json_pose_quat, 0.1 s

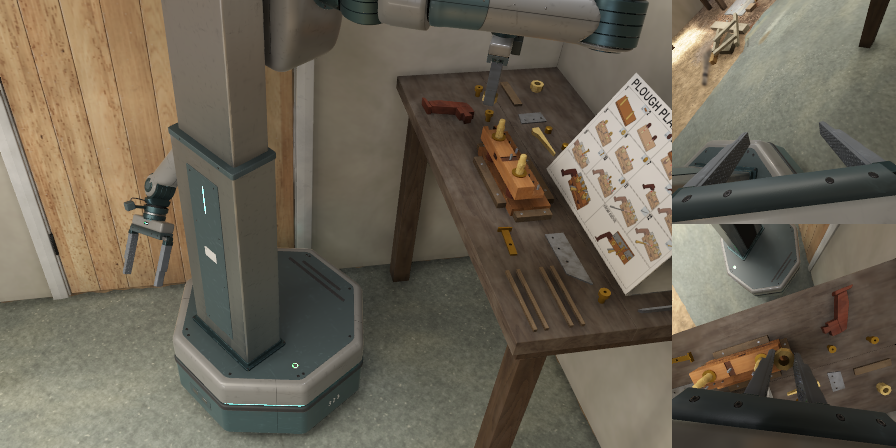R 445 -318 964, 0 0 -100, 88 48 0, 33. L -256 252 392, -56 -31 -77, -17 95 -26, 128. Base. Camera -848 -1064 1845, 53 51 -67, 71 -70 3
{"right": {"position": [0.445, -0.318, 0.964], "rotation": [0.001, -0.510, -0.860, -0.002], "gripper": 0.033}, "left": {"position": [-0.256, 0.252, 0.392], "rotation": [0.303, 0.042, -0.940, 0.151], "gripper": 0.128}, "base": [0.000, 0.000, 0.000]}

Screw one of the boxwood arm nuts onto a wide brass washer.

{"right": {"position": [0.432, -0.354, 0.966], "rotation": [0.003, -0.419, -0.908, 0.000], "gripper": 0.023}, "left": {"position": [-0.256, 0.251, 0.392]}}
